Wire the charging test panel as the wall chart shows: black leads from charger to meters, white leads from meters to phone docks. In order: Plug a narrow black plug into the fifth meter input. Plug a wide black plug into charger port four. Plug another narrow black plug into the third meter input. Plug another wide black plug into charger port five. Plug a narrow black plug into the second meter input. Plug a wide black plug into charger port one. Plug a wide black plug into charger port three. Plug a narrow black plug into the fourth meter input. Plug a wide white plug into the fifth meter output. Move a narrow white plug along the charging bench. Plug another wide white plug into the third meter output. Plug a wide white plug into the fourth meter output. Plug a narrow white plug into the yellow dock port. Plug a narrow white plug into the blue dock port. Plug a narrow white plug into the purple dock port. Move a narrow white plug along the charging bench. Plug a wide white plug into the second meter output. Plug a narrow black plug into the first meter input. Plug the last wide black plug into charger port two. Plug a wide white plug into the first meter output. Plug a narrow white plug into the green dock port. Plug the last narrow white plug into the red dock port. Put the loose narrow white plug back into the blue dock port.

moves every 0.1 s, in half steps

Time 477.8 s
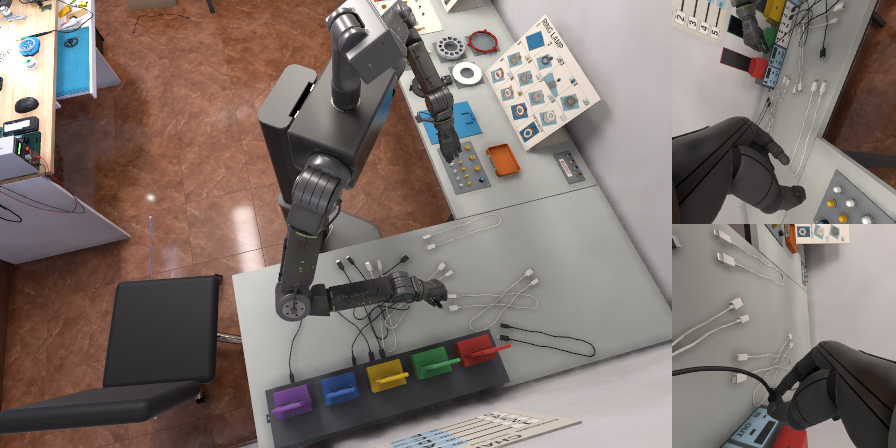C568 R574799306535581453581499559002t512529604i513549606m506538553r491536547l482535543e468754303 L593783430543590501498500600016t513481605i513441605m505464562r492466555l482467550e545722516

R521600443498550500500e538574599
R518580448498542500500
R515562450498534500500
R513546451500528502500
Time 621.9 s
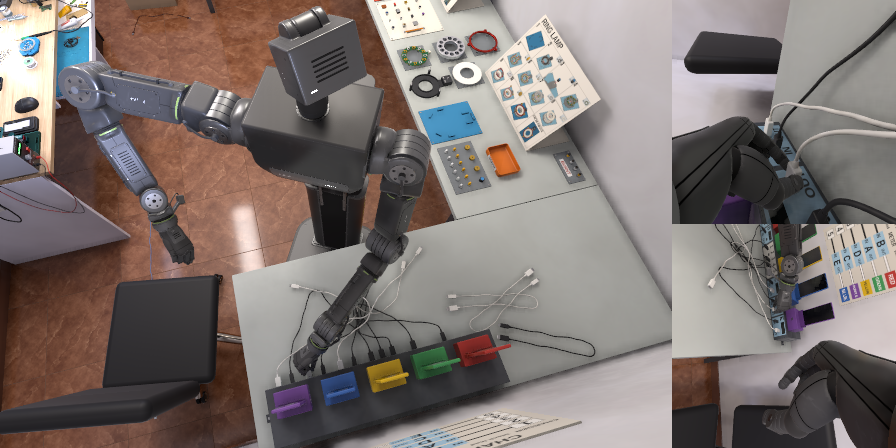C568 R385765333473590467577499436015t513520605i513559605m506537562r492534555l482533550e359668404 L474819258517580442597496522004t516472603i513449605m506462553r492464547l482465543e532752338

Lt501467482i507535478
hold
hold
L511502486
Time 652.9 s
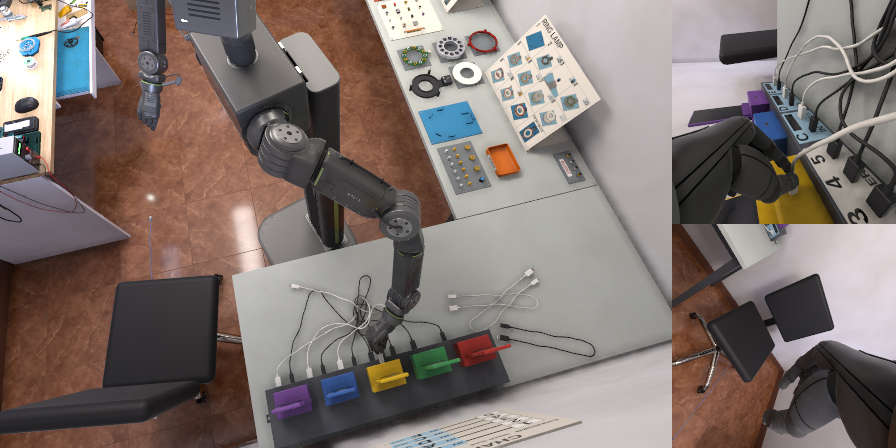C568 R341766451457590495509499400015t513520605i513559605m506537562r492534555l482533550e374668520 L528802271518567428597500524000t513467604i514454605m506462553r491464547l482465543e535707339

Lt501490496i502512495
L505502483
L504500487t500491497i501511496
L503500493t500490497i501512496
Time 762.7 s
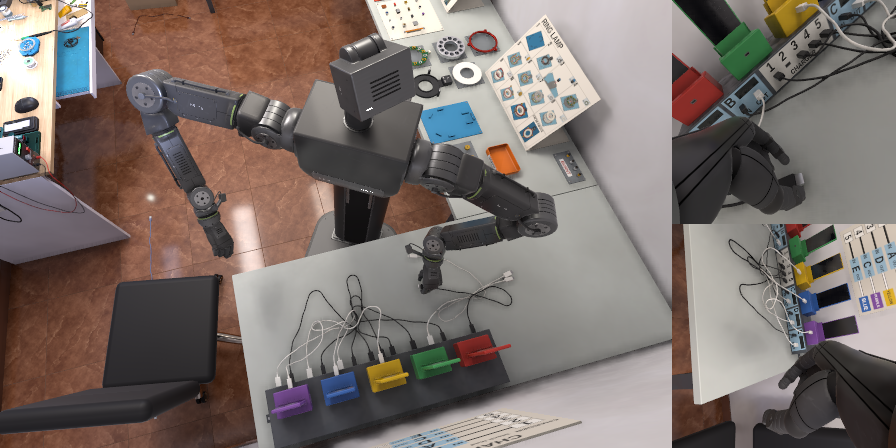C568 R407784343471590468574500433015t513520605i513559605m506537562r492534555l482533550e384687416 L569822326490599499489500599016t513480605i513440605m505463562r491466555l482467550e626729350

L527460503
L529466504
L521478504
hold
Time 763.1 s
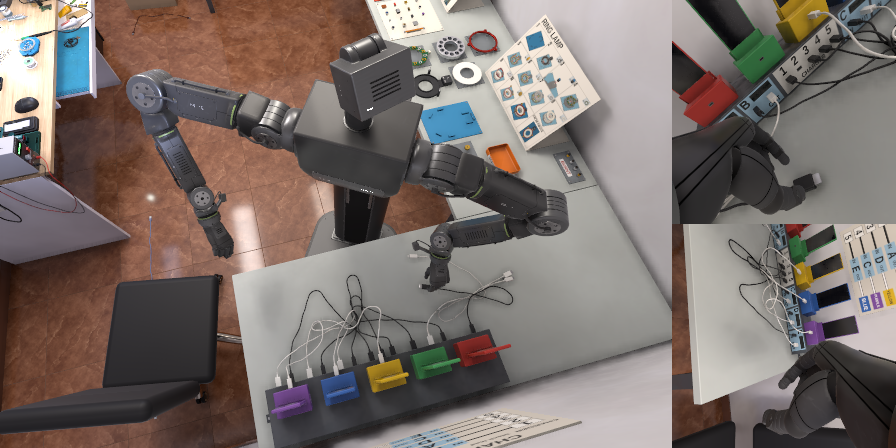C568 R407784343471590468574500433015t513520605i513559605m506537562r492534555l482533550e384687416 L573817327490599499489500599016t513480605i513440605m505463562r491466556l482467550e629721348

L504498501
hold
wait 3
L499496506500514498500
L498492511501528494500
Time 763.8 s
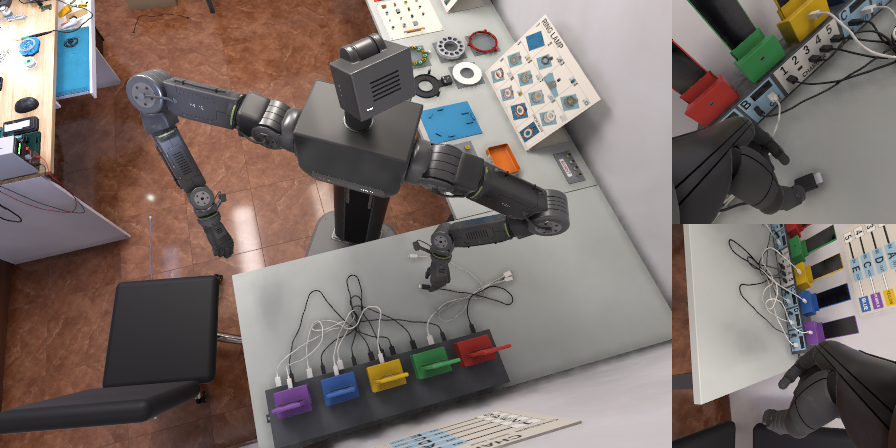C568 R407784343471590468574500433015t513520605i513559605m506537562r492534555l482533550e384687416 L573817327490599499490500600016t513480605i513440605m505463562r491466556l482467550e629720348

L495488517500546490500
L494486520500558488500
L494486522498564488500
L494486524497568486500
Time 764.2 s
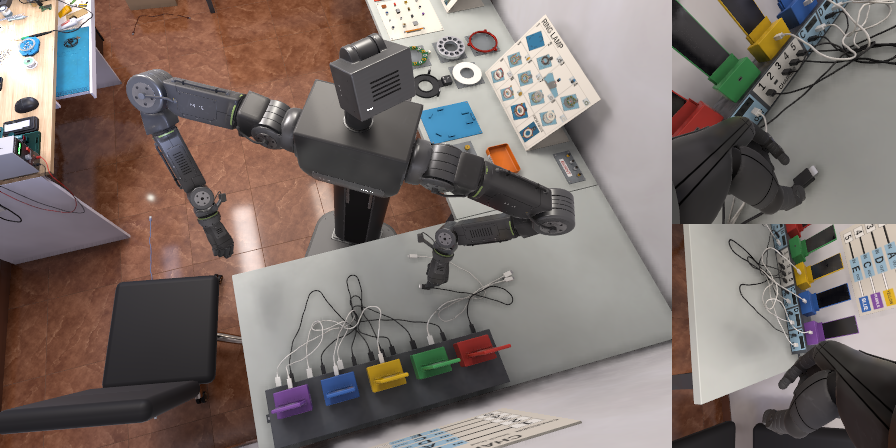C568 R407784343471590468574500433015t513520605i513559605m506537562r492534555l482533550e384687416 L572814330497600501521500598016t513480605i513440605m505463562r491466556l482467550e630716346

L496488521495568487500
L496488521493568487500
L498490519492566489500
L497490517492566489500
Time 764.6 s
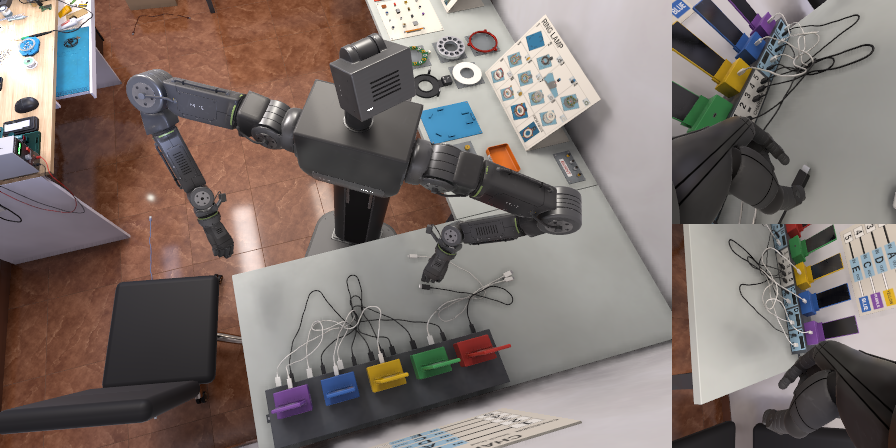C568 R407784343471590468574500433015t513520605i513559605m506537562r492534555l482533550e384687416 L572812333504600497557500582016t513480605i513440605m505463562r491466556l482467550e631711345

L497492515490566490500
L497494515490566492500
L498494513488566492500
L500496512489566494500
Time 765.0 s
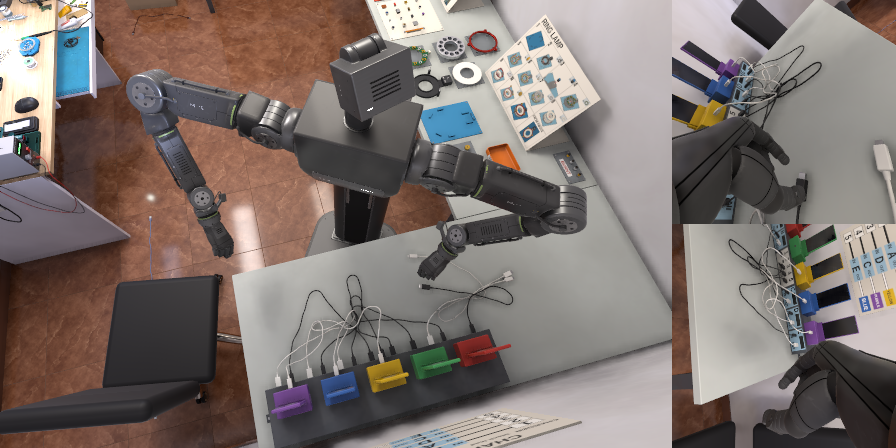C568 R407784343471590468574500433015t513520605i513559605m506537562r492534555l482533550e384687416 L571811335507599488584500554016t513480605i513440605m505463562r491466556l482467550e631707344

L502496510487566494500
L502496508487566496500
L501496506487566496500
L503498506485566499500
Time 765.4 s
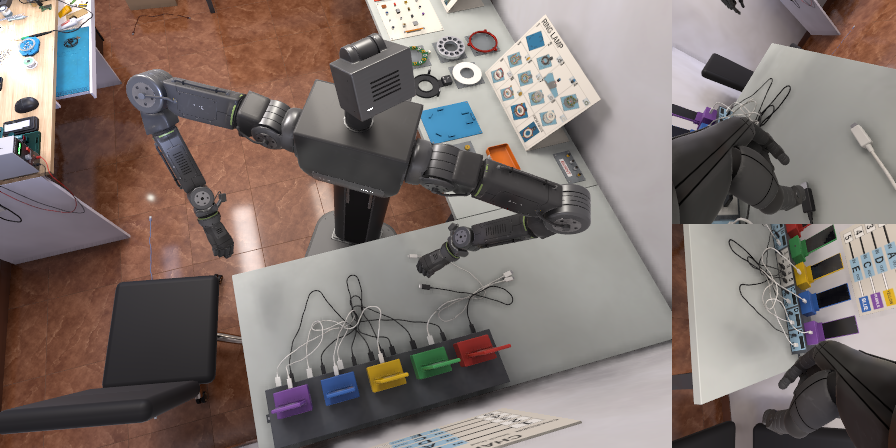C568 R407784343471590468574500433015t513520605i513559605m506537562r492534555l482533550e384687416 L571811336504598479598500522016t513480605i513440605m505463562r491466556l482467550e631704343

L503500504486566501500
L503500504486566501500
L504500501488560500500
L504500501488554502500
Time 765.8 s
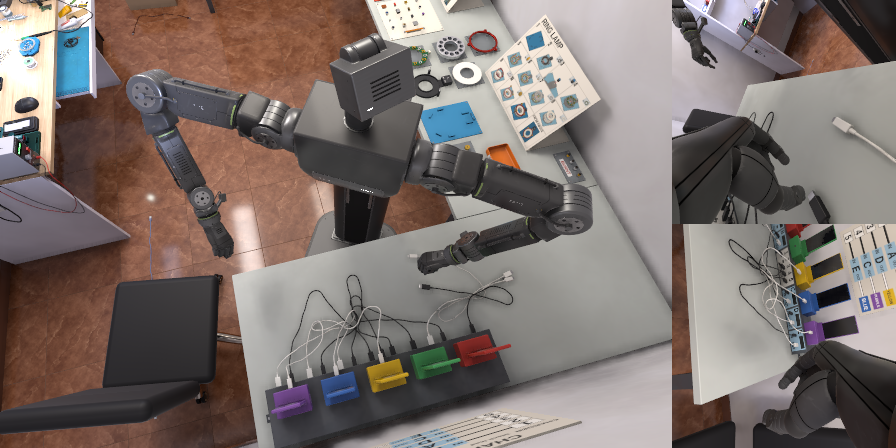C568 R407784343471590468574500433015t513520605i513559605m506537562r492534555l482533550e384687416 L571810336493595471598500479016t513480605i513440605m505463562r491466556l482467550e631703342

L506500499489552504500
L504500501489554504500
L506502501489558504500
L506502499489562506500
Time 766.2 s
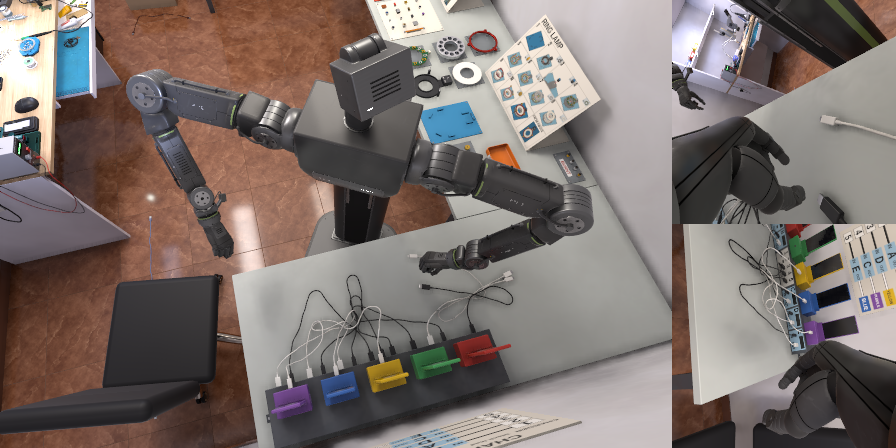C568 R407784343471590468574500433015t513520605i513559605m506537562r492534555l482533550e384687416 L572810336481593468586500450016t513480605i513440605m505463562r491466556l482467550e631703342

L507502497489566508500
L511502492492568510500
L513502485492568510500
L515504475492568510500
